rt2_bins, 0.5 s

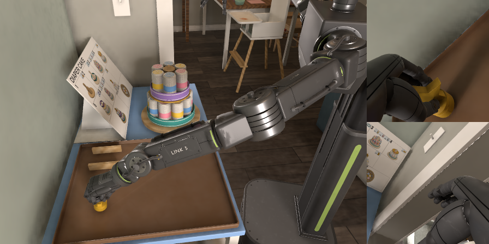R 476 -250 1175, 26 0 -97, 97 0 26, 81, tips 13 -10 103, 18 89 104, 3 89 105, -11 90 102, -24 88 86. L 664 533 842, 19 6 -98, -93 -30 -20, 7, tips 13 -32 102, 19 -51 104, 4 -51 104, -8 -34 53, -17 -33 48. Base. Camera 331 942 1447, 19 -79 -59, -97 -23 0

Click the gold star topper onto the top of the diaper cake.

0 128 128 128 128 128 128 0 128 128 128 128 128 128 128 128 128 128 128 128 128 128 128 123 97 188 127 132 87 255 128 127 128 128 130 127 128 129 128 128 128 127 128 129 127 128 128 128
